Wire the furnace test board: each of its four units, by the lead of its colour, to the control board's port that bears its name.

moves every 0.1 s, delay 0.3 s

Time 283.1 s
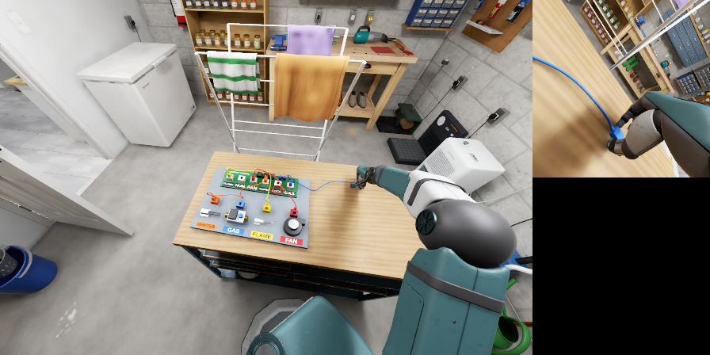C552 R608668373521598501510497599013t515527624i515567625m506543574e573567276 E558552

Ri500495500
Rt500505500i500494500
Ri500495500
Rt501505500i501494500
Rt501503499i501496499
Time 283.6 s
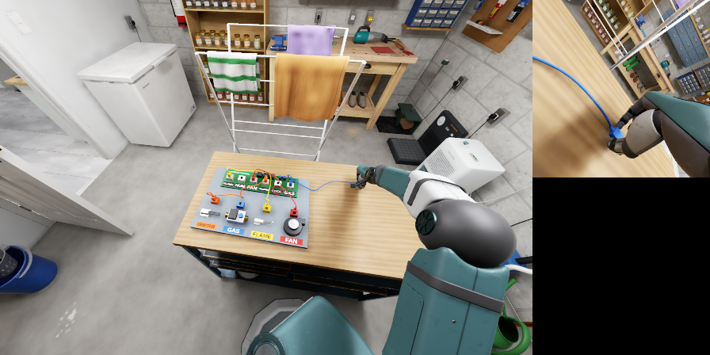C552 R608668373521598500510497599009t515528624i516562626m506543574e573567276 E558552

Rt501507498i501493497m500500497
Rt501509498i501492497
Rt501510498i501492498m500500497
Ri501492498m500500497
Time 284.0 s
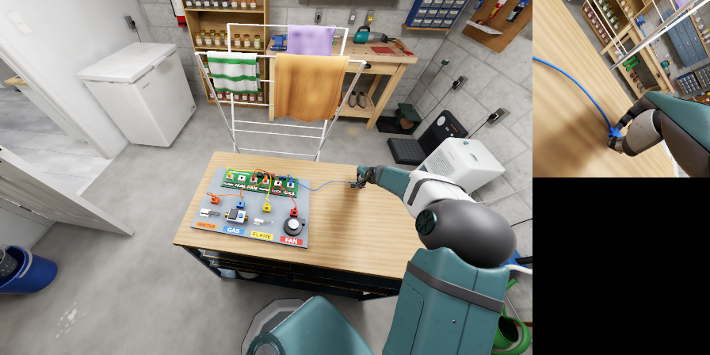C552 R608668373521598500510497599007t515529625i516559626m506543574e573567276 E558552

Rm500500497
Rm500500497
R500499500
R499484500m500500497
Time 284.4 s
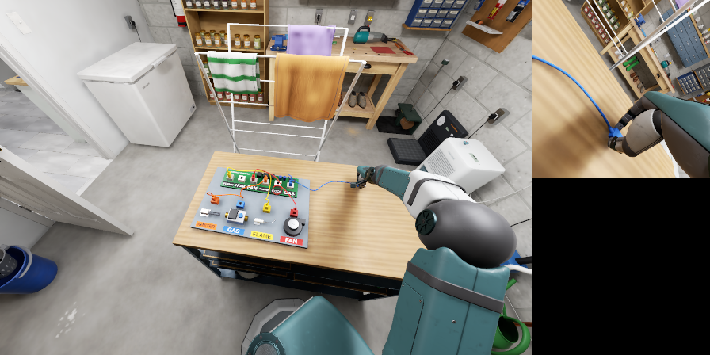C552 R608668373521598500510497599006t514530625i516558626m506543570e573567276 E558552

R497465499501500500500t501508498i501493498m500500497
R491448497503501501500t502506499i501496499m500500497
R484443496504502503500t501505499m500501499
R475445494505503505500t501506499m500500501
R468452493506504506500
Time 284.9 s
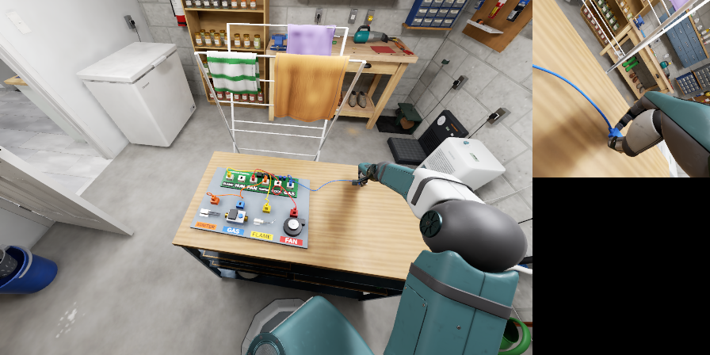C552 R608662373521598501510497599006t514530625i516558626m506544567e571563273 E558552

R456471490507505509500
R445489488509505511500
R440499487509505513500
R439500487509505514500
